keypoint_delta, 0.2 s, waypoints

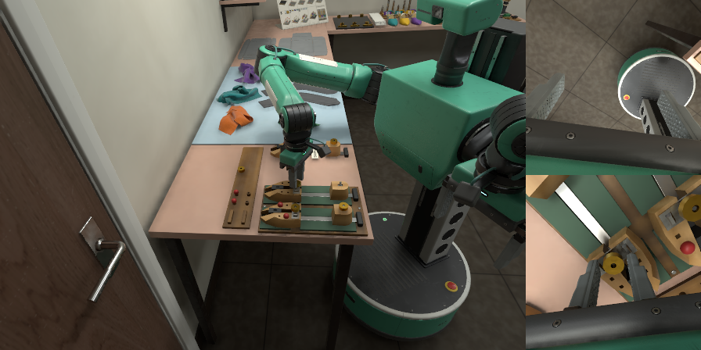R 60 597 706, 0 100 0, -56 -1 -83, 32. L 324 433 345, 0 100 0, -37 0 93, 110. Base. Camera 1492, -4 63 78, 100 7 0

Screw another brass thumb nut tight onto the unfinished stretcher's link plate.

R500501500475499509526499491 L500500500500501500500500500 B500500500
